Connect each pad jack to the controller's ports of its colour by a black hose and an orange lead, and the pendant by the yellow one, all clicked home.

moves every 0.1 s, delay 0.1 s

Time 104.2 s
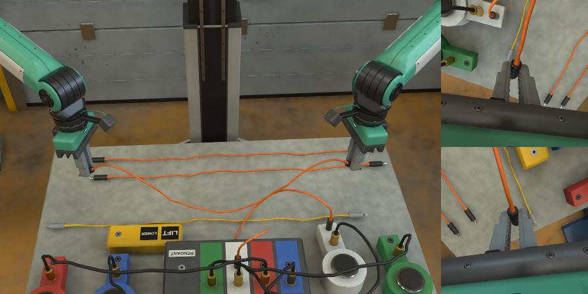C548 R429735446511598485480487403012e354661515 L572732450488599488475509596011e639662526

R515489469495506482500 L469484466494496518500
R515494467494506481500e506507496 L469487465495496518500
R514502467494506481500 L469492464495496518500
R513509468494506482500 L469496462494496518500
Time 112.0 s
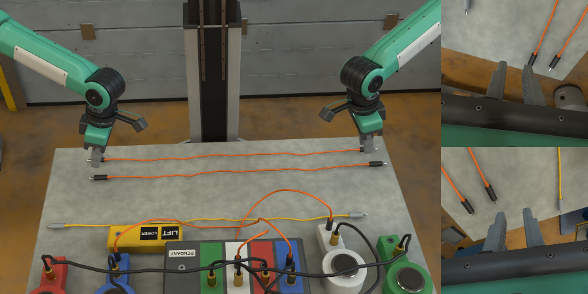C548 R428749467475597492497491400024e361668511 L590747479525597498486506599022e643662536

R493526518504495517500 L526531523504503483500
R494526515504495516500 L524531520504503484500
R496521510503496512500e519512489 L516525513503503489500
R497515505502498507500 L508517507502502494500
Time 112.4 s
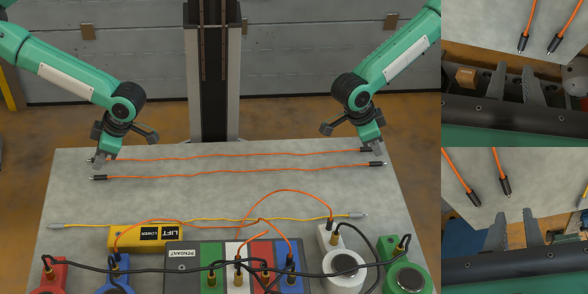C548 R425760475452588495506497400024e369676507 L601760489548588503491501600022e641668535

R498508502 L502509503
L500502502500500499500
hold
hold
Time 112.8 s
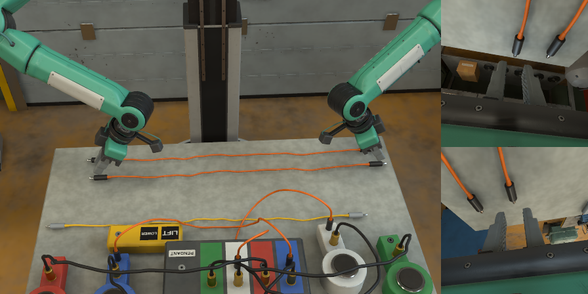C548 R424765476447585495508499400024e373678505 L603765491553585504493500600022e639671535

R500508501 L499508500
R500517501 L499517500
R500521501 L499521501
R500518501500499500500 L499518501
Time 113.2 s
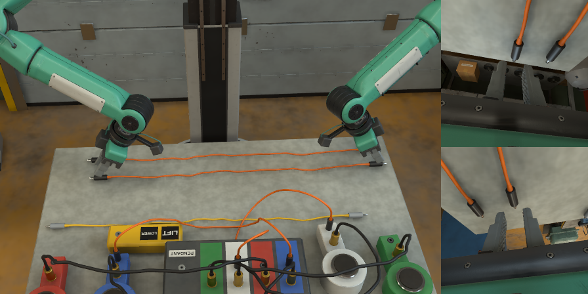C548 R424768476447585496508500400024e374680505 L603769491553585504493500600022e638673534

R500513501 L500513501
R500509501 L500508501
R499505501 L500504501
hold
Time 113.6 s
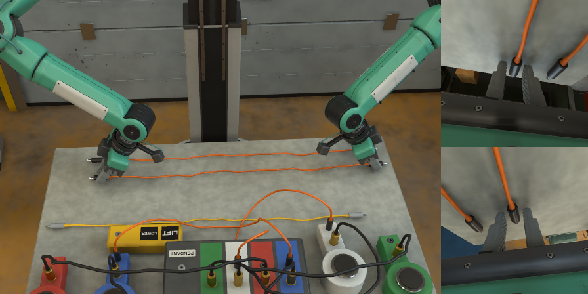C548 R424775476447585495508500400024e376682506 L603775491553585504493500600022e635676534

hold
R500500500500500500476 L500501500500500500478
hold
L500501499499500500500
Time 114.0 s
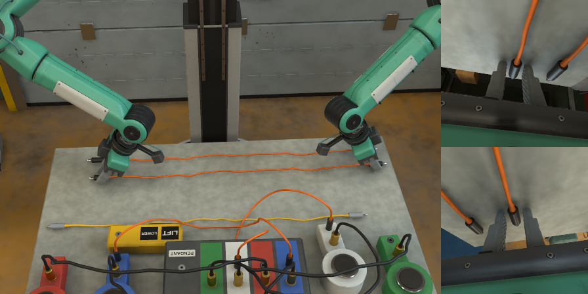C548 R424775476447585495508500400018e376682506 L603776491553585504493499600015e635676533

hold
R500500500
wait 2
R501485499499501498500 L500487499499499502500
R504470498499502495500 L500473497498499505500
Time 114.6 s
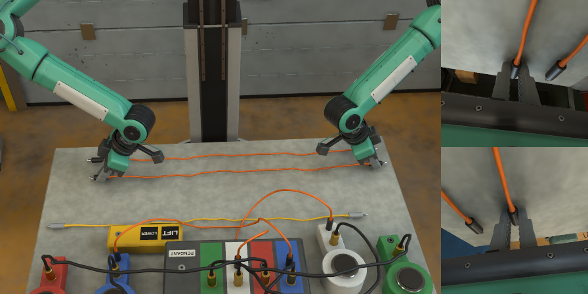C548 R424775476447585495509500400012e376683505 L603776491553585504493500600011e635676533

R508459495498503490500 L500464497496497509500e520473510
R513456492496504486500 L499463497494495514500
R518457487495505484500 L498463493494495516500
R522460483496506483500 L498464490494495517500
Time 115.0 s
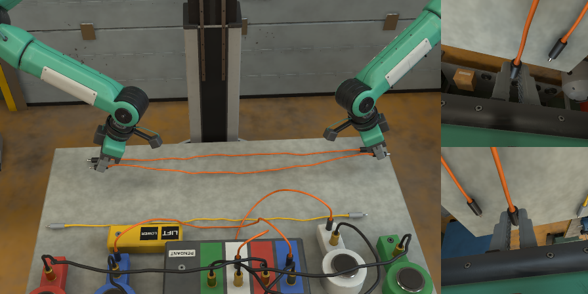C548 R428760473459591494504496400012e369675507 L603763489541591501488504599011e643666538

R525463480496506483500 L498466486494495517500
R527466477496505483500 L498467483494495516500
R530469475495505483500 L498468481494495516500
R531472474495505483500 L498470479494495517500
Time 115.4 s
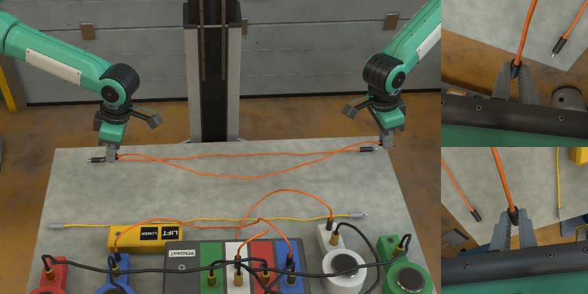C548 R438744465482598492494490401012e364669507 L602748483519598494479509597011e650655547

R531474473495505482500 L498472476494495517500
R532476471495505482500 L498475473493495516500
R532479469495506483500 L498478470493495516500
R532482468496506483500 L497481468494495517500
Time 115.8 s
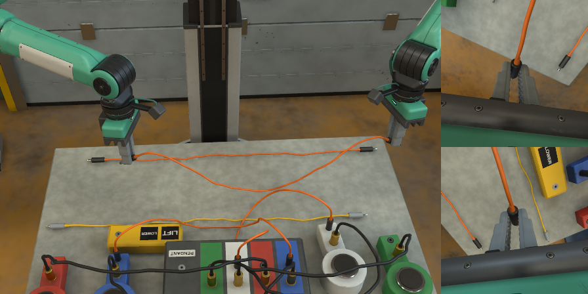C548 R452733454507599486483487402012e366668505 L601736473495599486469512594011e653648552

R532484467496505483500 L498485466494495517500
R532486466495505483500 L498490465493495516500
R532489465494505483500 L498496465493495516500
R531492464495505483500 L497501464493495516500
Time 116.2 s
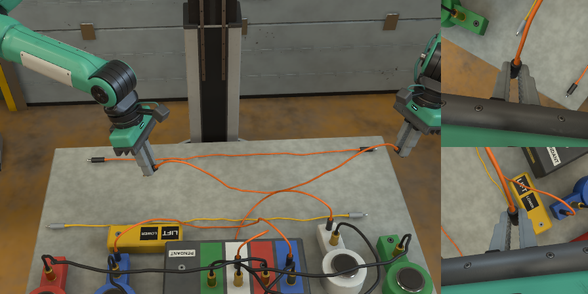C548 R467726439530593479472488405012e371671501 L601730458473593475459512590011e653648551

R531495463495506483500 L497506464493495516500e491516484
R530499462495506482500 L497512467494495516500
R529505462495505482500 L498517469494495516500
R528509462495505483500 L497521472493495516500
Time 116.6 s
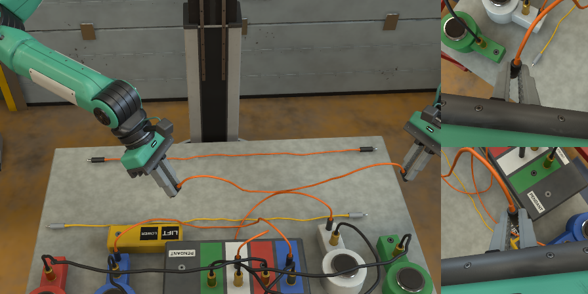C548 R481724423550581471462490408012e380677498 L600733442454581464450509586011e650654545

R526516464495506483500 L496525475493495516500
R523524466494506483500 L495528478494495516500
R518532470494506483500 L494531481494495516500
R514536475495505485500 L493531484494495515500
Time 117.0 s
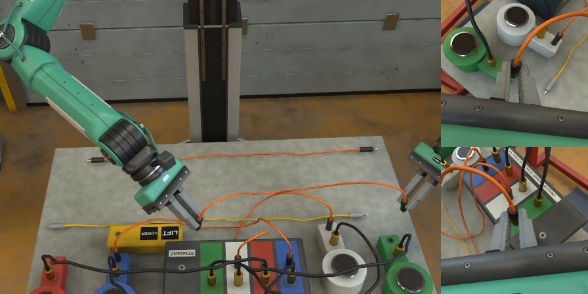C548 R493730407566564462453496412012e393686497 L600744430439565454442504581011e642670540

R508531485497504491500 L494526490496496510500
R504522493 L495518495
R501511499 L497508498
R500503502500500500500
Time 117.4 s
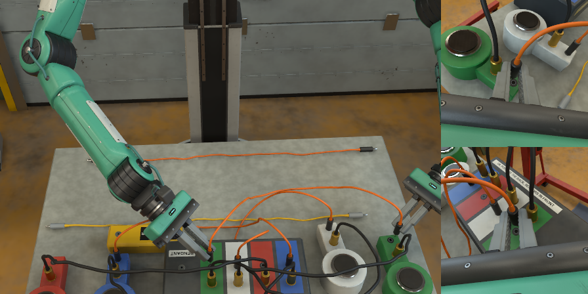C548 R498743399573552455448500415012e404694498 L598756425433552447438500578011e631684537

hold
hold
hold
hold
hold
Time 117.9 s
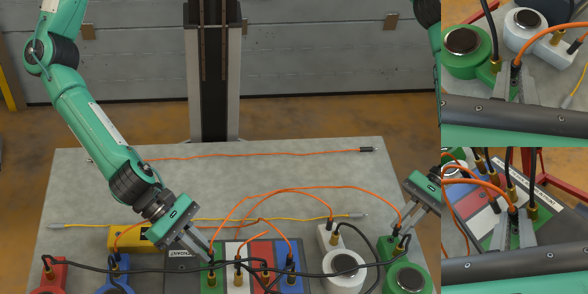C548 R498744399573552455448500415012e405695498 L598757424433552447438500578011e630684536

R498499501
hold
L499498501
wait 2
R499503505 L498503504
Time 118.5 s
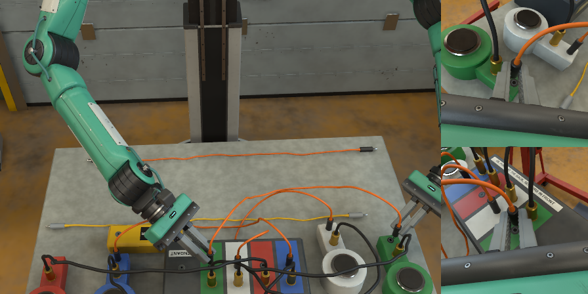C548 R498744399573552455448500415012e405695498 L598756424433552447438500578011e630684536

R499507507 L498507506501500499500
R500508505 L497507505
R501505502500500500500 L497505502
R501504501 L497505500
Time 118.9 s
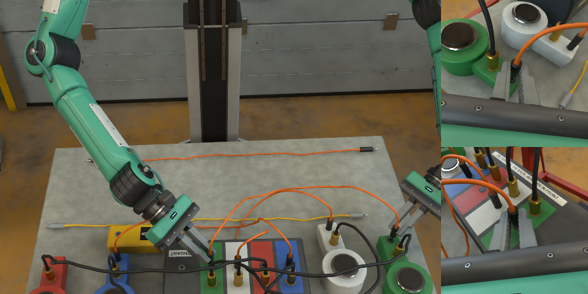C548 R498747400573552456448500415012e405696500 L597759426434553447438500578011e630685537

R501504500 L498504500
R500505500 L498504500
R499506502500501500500 L498507501
R499509502501504501500 L498510501500496499500
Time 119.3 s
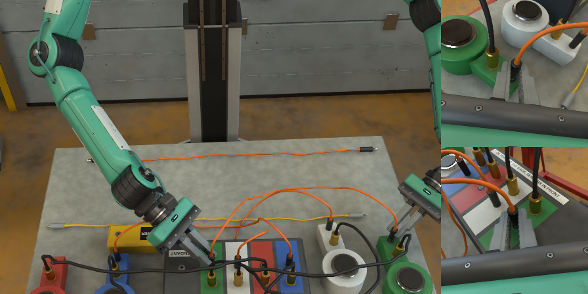C548 R499749400573552455448500415012e407696499 L597761425434553447438500578011e628686536

R500511501502507502500 L498512501501492498500
R499510502502509502500 L498511501502491498500
R500511502502507502500 L499512501502493499500
R499510502502497502500 L498510501502502499500
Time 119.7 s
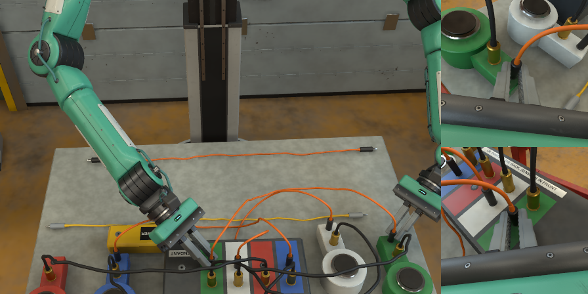C548 R499751400567553448439499421012e407697500 L597763425440554441430500571011e628688538

R499511502502488502500e505493489 L498511501502511498500
R499511502502490502500e504495491 L498511501502511498500
hold
R499511502502499503500
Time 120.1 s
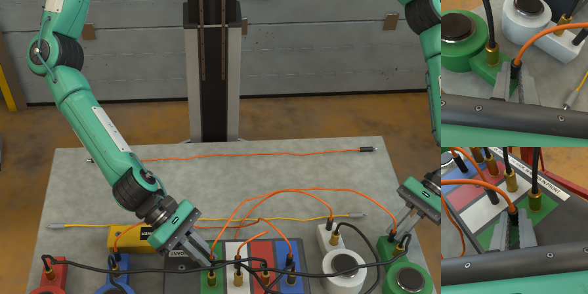C548 R499751400572552455447500415012e408695498 L597763425434553447437500578011e626688534

hold
hold
R499511502502507503500 L499511501502493497500
R499511502503512503500e495499501 L499511501502487497500
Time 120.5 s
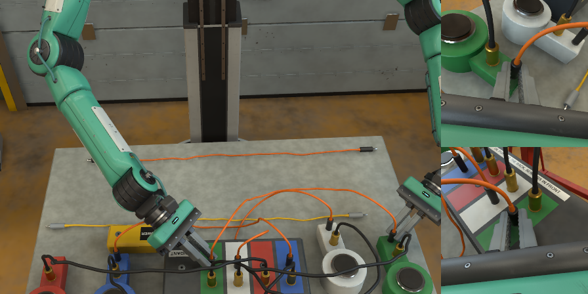C548 R499751400572553454447500416012e408695497 L597763425434553446437500577011e626688534

R499511502503503502500 L499511501502495498500
R499511502503491502500 L499510501502509498500
R499505502501490501500 L499505501501511499500
R499499502500495500500 L499499501500505500500
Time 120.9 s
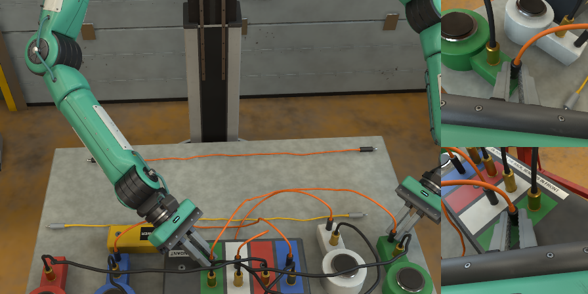C548 R499751400572553454446500416012e407694497 L597763425435553446436500577011e627688536

R499497502500499500500 L499497501
hold
hold
hold
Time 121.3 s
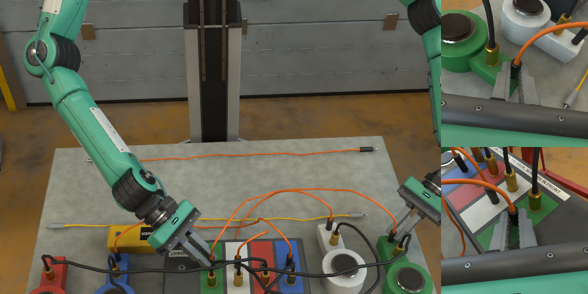C548 R499751400572553456448500415012e406695497 L597763425434553448438499578011e627688535

R499497502499500500510 L499497501499500500510
R499497502499500499506 L499497501499500500506
R499497502500500499500
R499500502
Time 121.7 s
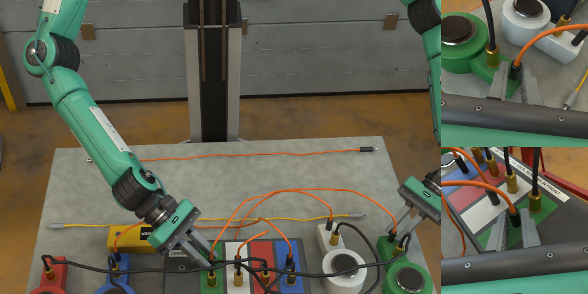C548 R499750400573552455448500415018e406694498 L597763425434553447438500578017e627687535

R498499502 L500498501
R492490507 L505489507
R484478514500499501503 L512478514500500499503
R480466521501497507500 L514471519502502493500
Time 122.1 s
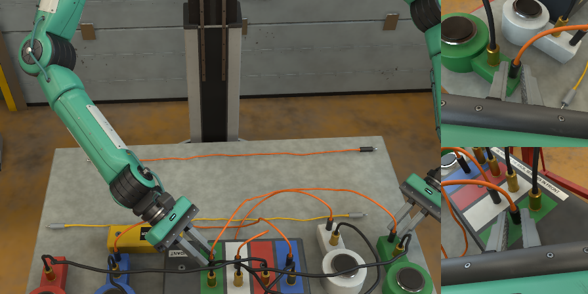C548 R497748402573553456448500415018e403694498 L599760427434553447438500578020e629687537

R479462527504495513500 L511468520505504487500
R479464531505495516500 L507469521506505484500
R479469534505495517500 L505472523506505484500
R477475538505494517500 L503475526506505484500
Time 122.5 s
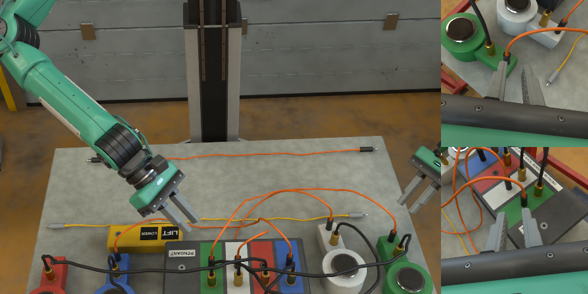C548 R487733413563567462453494412021e386681496 L603748436442568455443506582020e642671543

R475480542505494517503 L501477529506505484503
R474487545505495517500 L499480532506506484500
R473493545505495517500e481479503 L498484534506506484500
R472499544505494517500 L497490535506505484500
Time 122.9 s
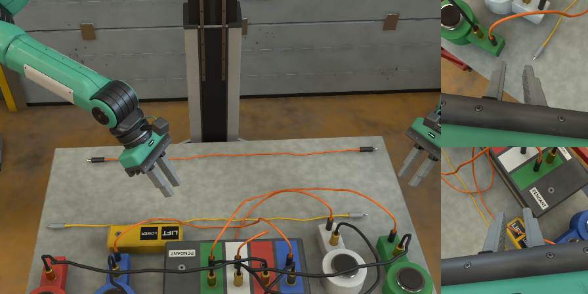C548 R477726430547583470462489408024e374671498 L603739448458584466452511587023e650655548

R472503544506494517500 L496494535506505484500
R471507543506494517500 L495498536507505484500
R470510542506494517500 L496501536507505483500
R469513541505494518500 L496505536506505483500
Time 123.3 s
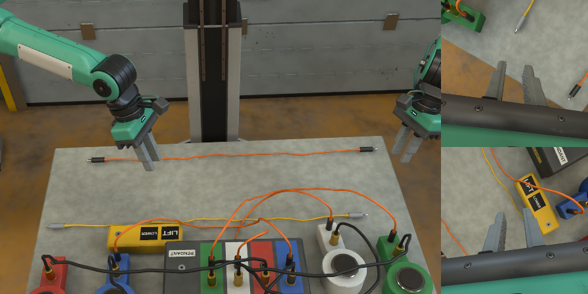C548 R464727448527594479473487405024e367665501 L602737463477595477461513591023e653648552

R469515540505495518500 L496507535506505484500
R470517539505495517500 L496511535507505484500e498502494
R469519538505494517500 L496513534507506484500
R468521536505494518500 L496514532506505484500
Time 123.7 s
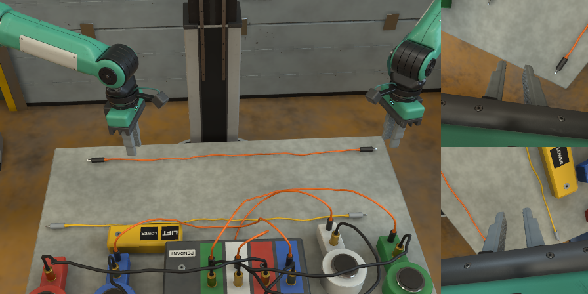C548 R451734464503599486483487402024e363663504 L600740478499599487471512595023e653648552

R469523534505495518500 L496516532506505484500
R469524532505495517500 L497519531506505483500
R469525531505495517500 L498520529506505483500
R468527530505495517500 L498522528506505484500
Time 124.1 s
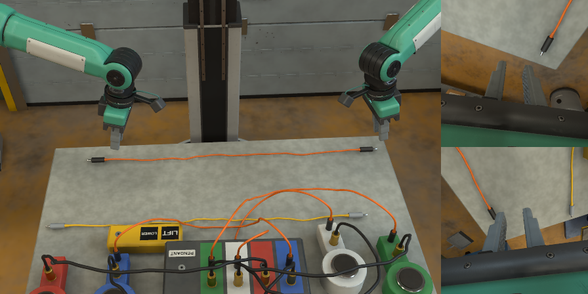C548 R437744478479597492494491401024e362665506 L599748491523597495481509598023e651653549

R469529528505495517500e505509499 L498524527506505484500
R470531525505495517500 L499526523506505483500
R472532522504495516500 L500527520506505484500
R480527515503496512500 L500523513505504488500
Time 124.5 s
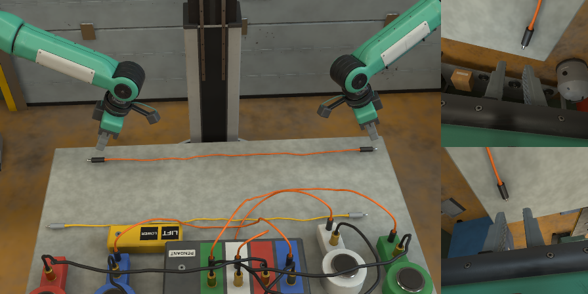C548 R424757488455589496504497400024e364669507 L599759501545589501491503600023e645664543

R489519508502498507500 L499517507503502493500
R496510504 L500508503
R499503502 L500502502
hold
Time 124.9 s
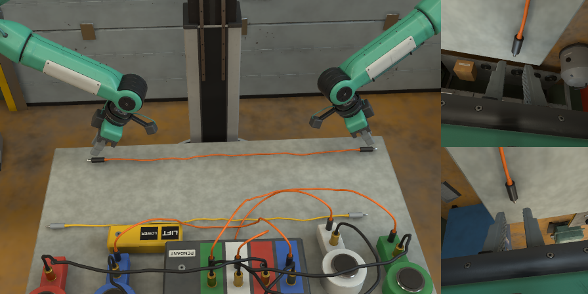C548 R420764491447585496507500400024e367674507 L599765504553585503494500600023e640671539

hold
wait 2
L501500501
R501500501 L501500501
hold
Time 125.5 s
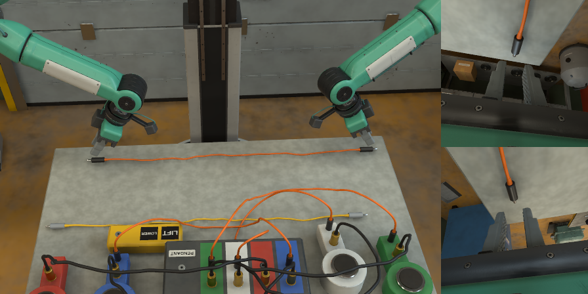C548 R420764491448585496506500400024e367674507 L599765504553585503494500600023e641671539

hold
R499499500
hold
R500503501 L500503501
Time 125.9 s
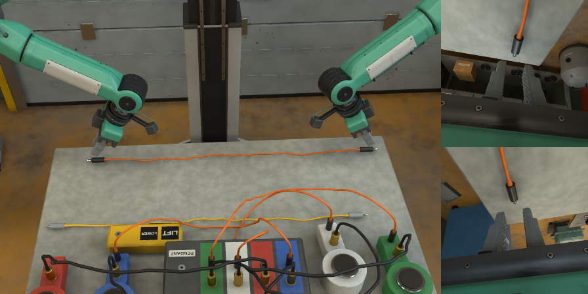C548 R420765491448585496506500400024e367674507 L599765504553585503494500600023e641671539

R500512501 L500512500
R500518501500499501500 L499518500
R500519501 L499519501
R500517501 L500516501
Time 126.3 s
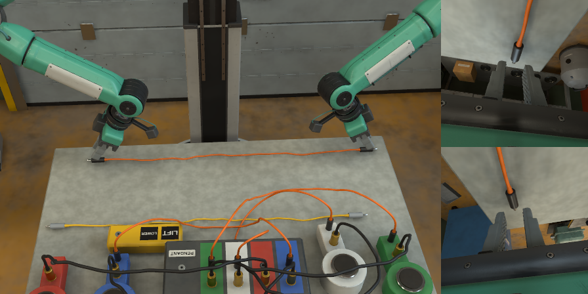C548 R420769491447585496507500400024e369676507 L599770504553585503494500600023e639673538

R500512500 L500512501
R500507501 L499507501
R500503501 L500503501
R500501501
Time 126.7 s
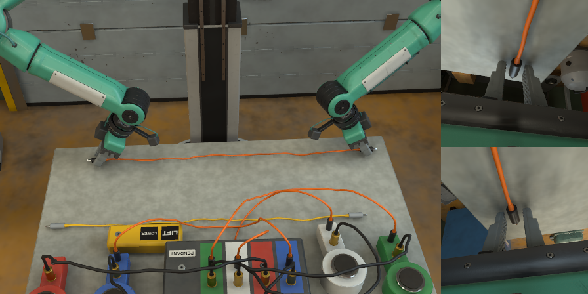C548 R420775491447585496507500400024e371678507 L599775504553585503494500600023e637676538

hold
R500500501500500499476 L500501501500500500476
hold
hold
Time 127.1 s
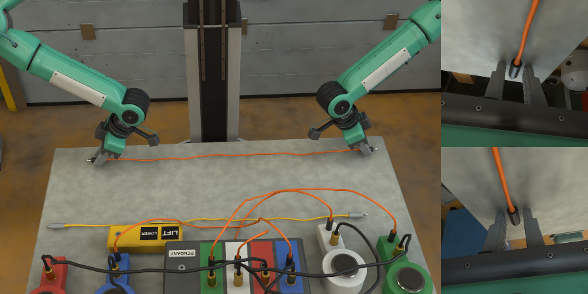C548 R420775491447585496507500400022e371678507 L599776504553585504493500600023e637676538

hold
hold
hold
R500486499499501498500 L498485498499499502500
R500471497498502496500 L495469495497498504500
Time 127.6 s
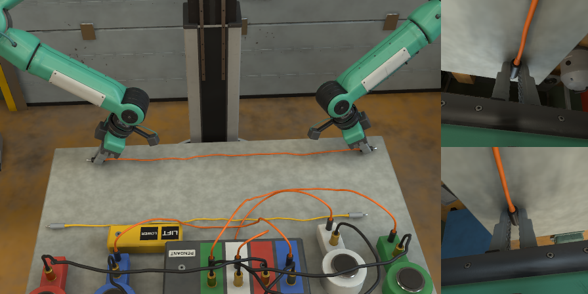C548 R420775491447585496507500400012e371678507 L599776504553585504494500600011e637676538

R498461494497503491500 L490457491495496509500
R497459492496504486500 L483453487494495513500e517472505
R496460488496505483500 L477453481493494515500
R495462483496505483500 L473457475492493516500
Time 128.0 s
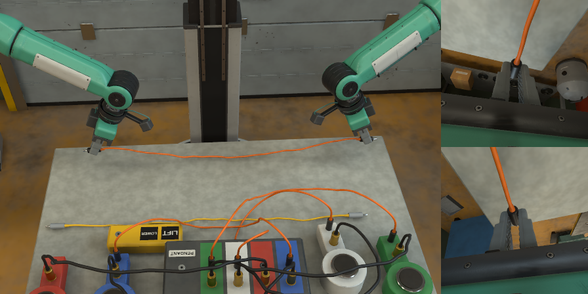C548 R420761488459591495503496400012e361669511 L594760500542591500488505599011e643667540

R494464478495505483500 L470463471493493516500
R494466475495506483500 L468467468493494516500
R494469472495506483500 L466470466492494516500
R494471470496505483500 L466472465492493517500
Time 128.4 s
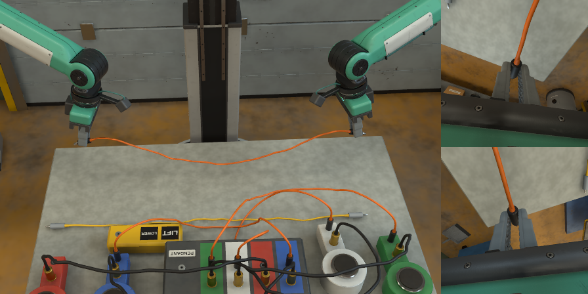C548 R417745479483598491493490401012e349655520 L582743487520598493476512596011e645661539

R493475467495505483500 L466474463492493517500
R492478464495505483500 L466477462492494516500
R492482463495505483500 L465481460492494516500
R492485461495505483500 L465483459492494516500
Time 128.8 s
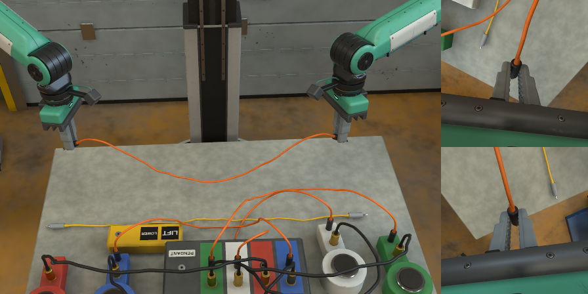C548 R415735465507599486482488402012e343647527 L568732471498598482463516592011e643662534

R492489460495505483500 L466485458492493516500e486509482
R492492459495505483500 L466487457492493517500e485510482
R493496459495505483500e504504492 L467490456492493517500
R493501459495506484500e506508489 L468493455492494516500
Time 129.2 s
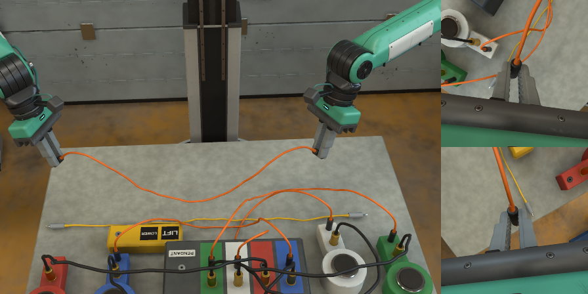C548 R412730447530593479472488405012e342645529 L553726452477593470450516585011e637666527

R494505459495506484500e509514487 L469497454492494516500
R495510461495506483500 L469500453491493516500
R496515462495505483500 L471505454491493516500
R497520464495505484500 L472510454492493516500
